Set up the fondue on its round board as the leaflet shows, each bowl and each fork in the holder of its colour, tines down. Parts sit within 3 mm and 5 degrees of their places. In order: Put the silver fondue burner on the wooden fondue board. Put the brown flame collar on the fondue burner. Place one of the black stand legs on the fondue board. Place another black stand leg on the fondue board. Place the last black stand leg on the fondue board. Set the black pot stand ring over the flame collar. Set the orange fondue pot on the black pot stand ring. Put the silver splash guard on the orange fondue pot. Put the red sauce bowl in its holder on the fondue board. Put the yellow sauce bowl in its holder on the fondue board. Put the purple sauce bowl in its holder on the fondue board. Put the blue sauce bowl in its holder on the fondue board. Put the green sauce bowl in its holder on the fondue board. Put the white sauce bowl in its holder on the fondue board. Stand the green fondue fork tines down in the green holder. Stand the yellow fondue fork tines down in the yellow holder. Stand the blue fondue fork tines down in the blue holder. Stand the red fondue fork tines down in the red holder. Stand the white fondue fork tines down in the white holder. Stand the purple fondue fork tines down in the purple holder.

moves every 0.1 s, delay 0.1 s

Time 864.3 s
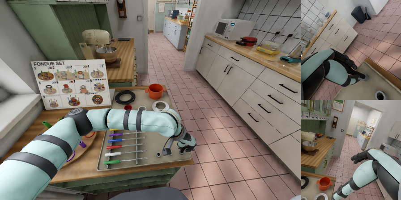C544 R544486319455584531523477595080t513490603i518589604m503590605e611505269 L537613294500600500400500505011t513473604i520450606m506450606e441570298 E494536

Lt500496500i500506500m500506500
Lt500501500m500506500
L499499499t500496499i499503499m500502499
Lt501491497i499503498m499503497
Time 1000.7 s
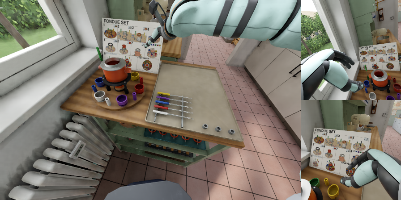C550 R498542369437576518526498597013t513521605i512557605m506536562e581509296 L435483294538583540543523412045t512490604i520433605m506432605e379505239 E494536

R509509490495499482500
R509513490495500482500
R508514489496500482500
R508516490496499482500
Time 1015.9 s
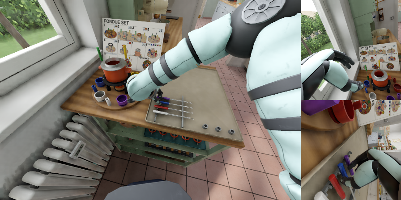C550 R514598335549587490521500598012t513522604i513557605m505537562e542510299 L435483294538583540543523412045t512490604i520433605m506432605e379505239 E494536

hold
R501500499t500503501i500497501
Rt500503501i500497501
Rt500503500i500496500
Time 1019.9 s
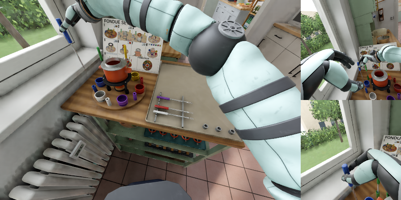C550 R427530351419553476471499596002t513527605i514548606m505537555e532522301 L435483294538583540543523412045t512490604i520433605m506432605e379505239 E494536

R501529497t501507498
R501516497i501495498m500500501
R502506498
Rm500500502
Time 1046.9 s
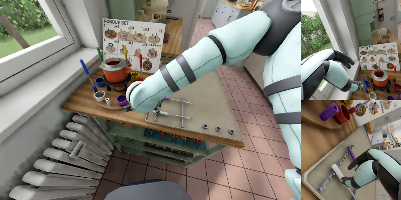C550 R511593319534594492522500598013t513522604i512557605m506537562e553508300 L435483294538583540543523412045t512490604i520433605m506432605e379505239 E494536

hold
hold
R500505500
R500512500500499501500
R501512500
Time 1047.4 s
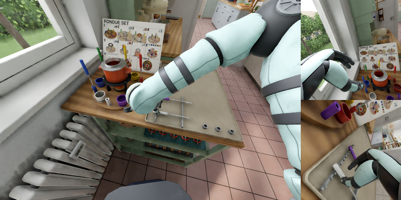C549 R511595319534594492521500598013t513522604i512557605m506537562e552510301 L435483294538583540543523412045t512490604i520433605m506432605e379505239 E494536

R501508499t500503500i500498500
R501504499t500505500i500495500
R501500499
Rt500504500i501495500
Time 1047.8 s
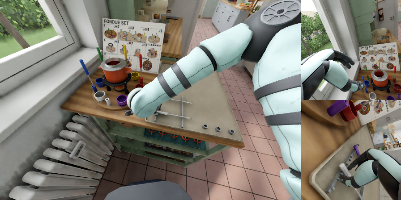C550 R511599319533594493521500598008t513524604i513555605m506537562e551512302 L435483294538583540543523412045t512490604i520433605m506432605e379505239 E494536

Rt500504500i501495500
Rt500504500i501495500
Rt500501500i500495500
Rt500502499i500498499
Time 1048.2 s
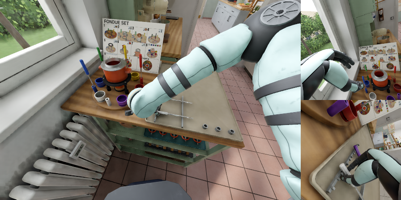C550 R511599319533594493521500598003t513527605i513550606m506537562e551512302 L435483294538583540543523412045t512490604i520433605m506432605e379505239 E494536

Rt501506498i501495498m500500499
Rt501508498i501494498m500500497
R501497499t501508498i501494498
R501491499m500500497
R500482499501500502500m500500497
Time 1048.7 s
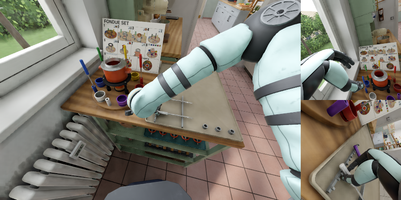C550 R511598319533594493521500598002t513528604i513549605m506537559e552511301 L435483294538583540543523412045t512490604i520433605m506432605e379505239 E494536

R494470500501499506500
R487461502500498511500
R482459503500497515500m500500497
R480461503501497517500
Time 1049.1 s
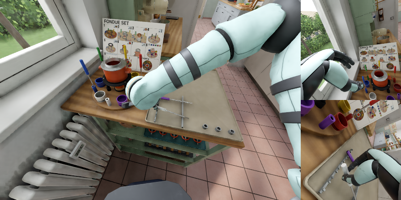C549 R506584320522597494518502598000t513532603i514545604m506537557e559504298 L435483294538583540543523412045t512490604i520433605m506432605e379505239 E494536

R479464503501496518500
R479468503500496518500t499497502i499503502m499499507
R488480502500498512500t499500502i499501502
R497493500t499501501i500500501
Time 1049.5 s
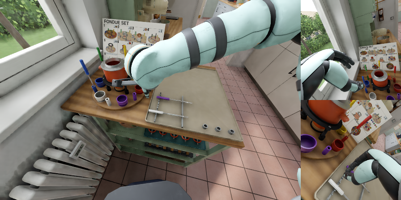C549 R496570322496600495512506599000t513533604i514546605m505536558e567502296 L435483294538583540543523412045t512490604i520433605m506432605e379505239 E494536

Rt500505500i501496500m500501503
R501498499t500503499i500497499
R503492499500500498500t500499500i500500499
R506483498500501494500t500493500i499506500
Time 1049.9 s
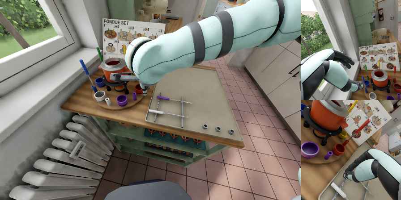C550 R496569322495600495512506599000t513534605i514545605m505537562e567501295 L435483294538583540543523412045t512490604i520433605m506432605e379505239 E494536

R510488497499501489500t500489500i499511500
R513500496499501485500t500489500i499511501
R514511496499502484500
R515519496499502483500i500504500
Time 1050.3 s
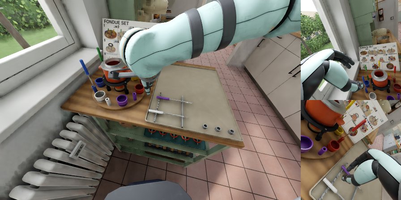C549 R501567321513599494514504599008t513524605i513554605m505537563e561497294 L435483294538583540543523412045t512490604i520433605m506432605e379505239 E494536

R515525496499501482500
R515531496499501482500
R514536497499502484500
R511538497500502487500
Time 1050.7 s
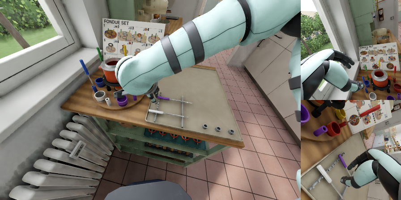C550 R508580319539592491518502598012t513522605i513557605m505537563e549501295 L435483294538584540543523412045t512490604i520433605m506432605e379505239 E494536

R508532497500501492500e481521510
R505522498500500496500e492518509
R503512499
hold
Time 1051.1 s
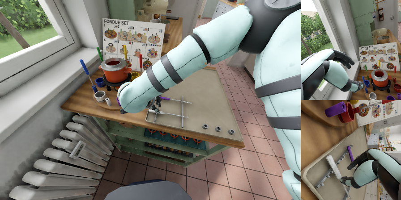C550 R511593319549587491519500598012t513522605i513557605m505537563e544507298 L435483294538584540543523412045t512490604i520433605m506432605e379505239 E494536

hold
hold
R501506498
R501512499
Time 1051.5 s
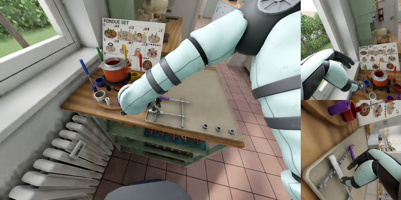C550 R511593319549587491519500598012t513522605i513557605m505537563e543508299 L435483294538583540543523412045t512490604i520433605m506432605e379505239 E494536

R501512499
R502509499t500504500i500498500
R502504499t500506500i500495500
hold
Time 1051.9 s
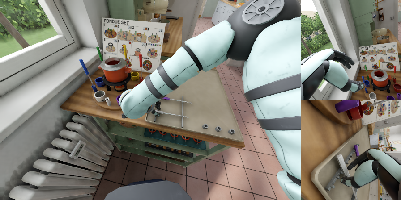C550 R511598318549587491519500598010t513523605i513556605m505537563e542511300 L435483294538583540543523412045t512490604i520433605m506432605e379505239 E494536

Rt500505500i500495500
Rt500505500i500495500
Rt500505500i500495500
Rt500503499i500497499
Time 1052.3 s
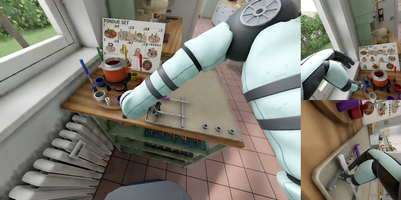C550 R511599319549587491519500598003t513528605i513551606m505537563e542511300 L435483294538583540543523412045t512490604i520433605m506432605e379505239 E494536

Rt501507497i501492497m500500498
Rt501512495i502488495m500500497
Rt501513495i502487495
Rt501514495m500500497
Rm500500497
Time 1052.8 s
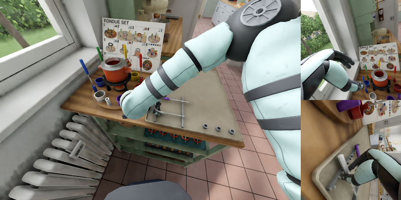C550 R511599319549587491519500598001t513529604i513550605m505537560e542511300 L435483294538583540543523412045t512490604i520433605m506432605e379505239 E494536

hold
Rm500500497
hold
R501497499
R501491499m500500498
R501484499
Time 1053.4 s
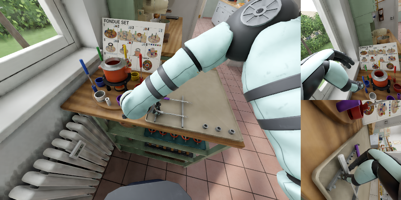C550 R511598319549587491519500598001t513530604i513550605m505537556e542510299 L435483294538583540543523412045t512490604i520433605m506432605e379505239 E494536

R501481499
R500479499m500500498
R496472500500500504500
R490465502500499509500e519486495
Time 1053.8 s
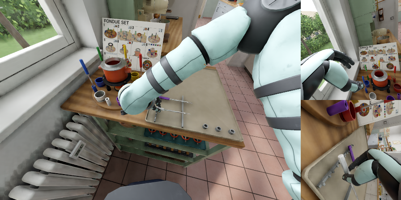C550 R511589319548587491519500598001t512530604i513550605m505537554e546503296 L435483294538583540543523412045t512490604i520433605m506432605e379505239 E494536

R485464502500497514500
R481464503500496517500
R478466503500497518500
R477469504501497519500
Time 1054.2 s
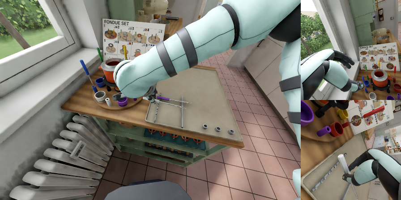C549 R502574321528596492514504599001t512530604i513550605m505537553e555499295 L435484294538583540543523412045t512490604i520433605m506432605e379505239 E494536

R478472504501496519500
R478473504501496519500
R479475504500497519500
R479476503500497519500
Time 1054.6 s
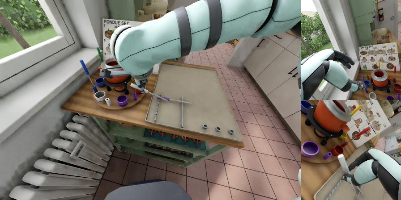C549 R490562323499600494507506600001t512530604i513550605m505537553e563500295 L435484294538583540543523412045t512490604i520433605m506432605e379505239 E494536

R478478503501496519500
R478479504501496519500
R478480504500496519500
R478481504500497520500
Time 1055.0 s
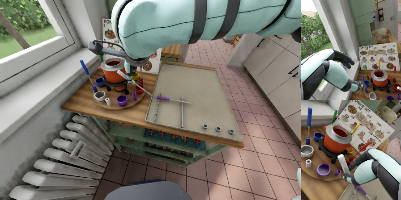C549 R479553325472596494500507600001t512530604i513550605m505537553e566503297 L435484294538583540543523412045t512490604i520433605m506432605e379505239 E494536

R478483504501497520500
R478485503501496519500
R477486503500496520500
R477488504500497520500
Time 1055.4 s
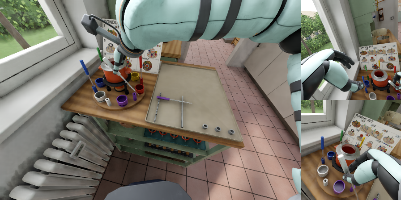C549 R468545327446584492492505600001t512530604i513550605m505537553e568509300 L435484294538583540543523412045t512490604i520433605m506432605e379505239 E494536

R477491504501497520500t503513496
R477495503501496519500
R478503503501496519500
R480510503500497518500
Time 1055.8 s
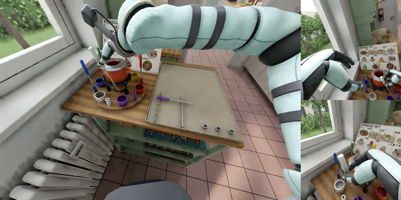C549 R456542329425565489486501599001t513530604i513550605m505537553e566520304 L435484294538583540543523412045t512490604i520433605m506432605e379505239 E494536

R486515501500498512500
R493517500500499506500
R498510499
R501503498
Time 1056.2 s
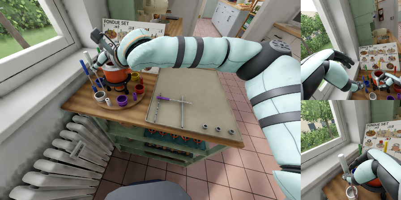C549 R450548330416553487484499599001t513530604i513550605m505537553e565529307 L435484294538583540543523412045t512490604i520433605m506432605e379505239 E494536

hold
hold
R501499499500500501500
hold
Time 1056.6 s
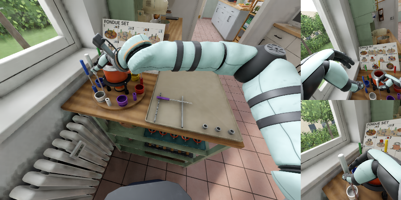C549 R450548330416553487484499599001t513530604i513550605m505537553e565530307 L435484294538583540543523412045t512490604i520433605m506432605e379505239 E494536

R501502498
R502507497501500501500
R502509497501500502500
R502507498500500502500
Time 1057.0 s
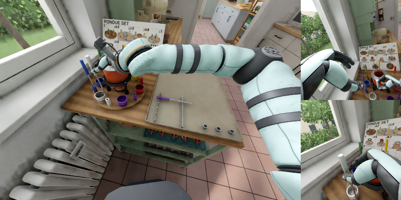C549 R451551329415552487484498599001t513530604i513550605m505537553e566534308 L435484294538583540543523412045t512490604i520433605m506432605e379505239 E494536

R502504499
hold
Rt500513495i502487495
hold
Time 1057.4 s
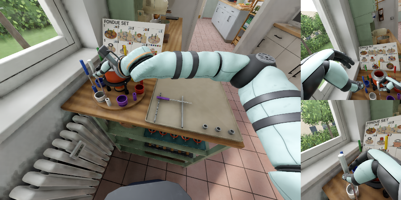C549 R451553329415551487484498599001t513530604i513550605m505537553e566535308 L435484294538583540543523412045t512490604i520433605m506432605e379505239 E494536

hold
hold
hold
R502499500
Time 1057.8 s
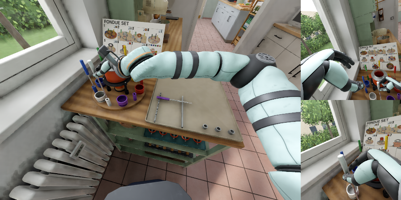C549 R451553329415551487484498599001t512530604i513550605m505537553e566535308 L435484294538583540543523412045t512490604i520433605m506432605e379505239 E494536

hold
hold
hold
R501497498499500501500
R501497498497500501500
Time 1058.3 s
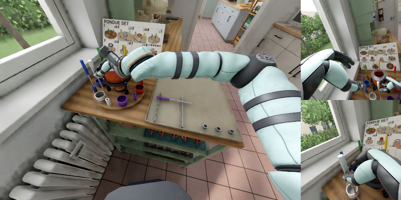C549 R451553329414550487484499599001t512530604i513550605m505537553e566535308 L435484294538583540543523412045t512490604i520433605m506432605e379505239 E494536

R501498498
hold
hold
R501502499
R501505499
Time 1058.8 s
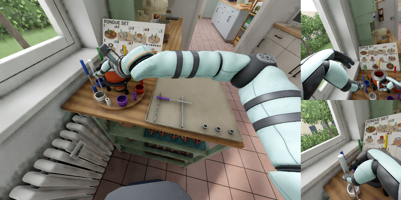C549 R451553329414550486484501599001t512530604i513550605m505537553e566536308 L435484294538583540543523412045t512490604i520433605m506432605e379505239 E494536

R501503498
hold
hold
R503507499t502513496
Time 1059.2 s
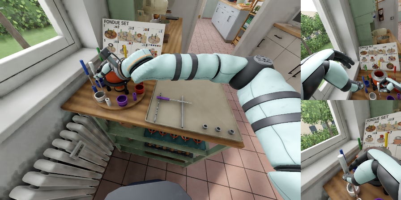C549 R451555329414550486484501599001t512530604i513550605m505537553e566537308 L435484294538583540543523412045t512490604i520433605m506432605e379505239 E494536

R504515500
R503518500
R503517499
R502513499
